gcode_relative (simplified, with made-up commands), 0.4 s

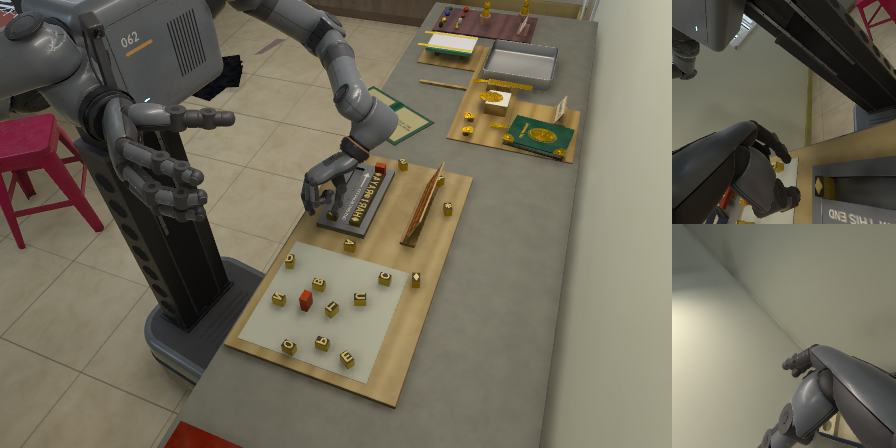R 514 -279 522, 89 43 -12, 44 -90 4, 96, tips 17 -13 122, 29 106 123, 6 107 125, -18 107 121. L 400 63 76, 15 -35 -93, 71 69 -15, 19, tips 17 -22 123, 26 -70 124, 6 -44 75, -13 -40 67. Camera 864 -556 849, -39 56 -73, 85 53 -5

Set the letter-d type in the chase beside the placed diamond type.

T2 G91 G1 X0.5 Y-21.4 Z-0.2 A7.0 B3.6 C13.9 S18.9
